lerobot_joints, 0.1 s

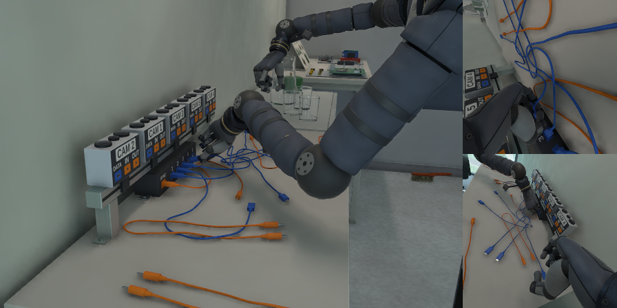R joints 67 83 -78 82 128 -68 -65, 451 -463 137, -14 11 -98, 57 82 1, 16, tips 17 25 106, 17 69 108, 6 44 74, -10 40 66, -21 39 60. L joints 32 1 -54 85 6 -60 -49, 576 -82 20, 73 25 -64, -8 96 28, 0, tips 19 -38 104, 19 -57 107, 7 -44 69, -10 -41 60, -22 -40 54. Torso joints 726. Base. Camera 236 956 397, 23 -92 -31, -97 -24 1
{"right_j1.pos": 67.2, "right_j2.pos": 83.0, "right_j3.pos": -78.4, "right_j4.pos": 81.7, "right_j5.pos": 127.9, "right_j6.pos": -68.2, "right_j7.pos": -64.8, "right_grip.pos": 17, "right_thumb_x.pos": 17.4, "right_thumb_y.pos": 25.3, "right_thumb_z.pos": 106.4, "right_index_x.pos": 17.2, "right_index_y.pos": 68.7, "right_index_z.pos": 108.2, "right_middle_x.pos": 6.0, "right_middle_y.pos": 43.6, "right_middle_z.pos": 74.3, "right_ring_x.pos": -9.7, "right_ring_y.pos": 40.1, "right_ring_z.pos": 65.7, "right_little_x.pos": -21.1, "right_little_y.pos": 39.0, "right_little_z.pos": 59.6, "left_j1.pos": 32.4, "left_j2.pos": 1.3, "left_j3.pos": -54.3, "left_j4.pos": 84.9, "left_j5.pos": 6.4, "left_j6.pos": -59.9, "left_j7.pos": -49.1, "left_grip.pos": 0, "left_thumb_x.pos": 18.7, "left_thumb_y.pos": -38.1, "left_thumb_z.pos": 104.4, "left_index_x.pos": 18.7, "left_index_y.pos": -57.1, "left_index_z.pos": 107.2, "left_middle_x.pos": 6.7, "left_middle_y.pos": -44.0, "left_middle_z.pos": 69.4, "left_ring_x.pos": -10.1, "left_ring_y.pos": -41.1, "left_ring_z.pos": 60.3, "left_little_x.pos": -21.6, "left_little_y.pos": -40.1, "left_little_z.pos": 54.2, "t1.pos": 725.6, "forward.pos": 0.0, "left.pos": 0.0, "turn_left.pos": 0.0}

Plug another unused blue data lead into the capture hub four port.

{"right_j1.pos": 67.1, "right_j2.pos": 82.8, "right_j3.pos": -78.4, "right_j4.pos": 81.5, "right_j5.pos": 127.9, "right_j6.pos": -68.3, "right_j7.pos": -64.8, "right_grip.pos": 16, "right_thumb_x.pos": 17.1, "right_thumb_y.pos": 25.8, "right_thumb_z.pos": 106.3, "right_index_x.pos": 17.2, "right_index_y.pos": 69.3, "right_index_z.pos": 108.2, "right_middle_x.pos": 6.0, "right_middle_y.pos": 43.6, "right_middle_z.pos": 74.4, "right_ring_x.pos": -9.8, "right_ring_y.pos": 40.0, "right_ring_z.pos": 65.7, "right_little_x.pos": -20.9, "right_little_y.pos": 38.9, "right_little_z.pos": 59.6, "left_j1.pos": 32.5, "left_j2.pos": 1.3, "left_j3.pos": -54.2, "left_j4.pos": 84.6, "left_j5.pos": 6.6, "left_j6.pos": -59.8, "left_j7.pos": -49.3, "left_grip.pos": 7, "left_thumb_x.pos": 16.7, "left_thumb_y.pos": -30.1, "left_thumb_z.pos": 107.4, "left_index_x.pos": 17.6, "left_index_y.pos": -61.6, "left_index_z.pos": 108.2, "left_middle_x.pos": 5.7, "left_middle_y.pos": -44.0, "left_middle_z.pos": 74.4, "left_ring_x.pos": -10.1, "left_ring_y.pos": -40.0, "left_ring_z.pos": 64.9, "left_little_x.pos": -21.2, "left_little_y.pos": -39.4, "left_little_z.pos": 57.8, "t1.pos": 725.6, "forward.pos": 0.0, "left.pos": 0.0, "turn_left.pos": 0.0}
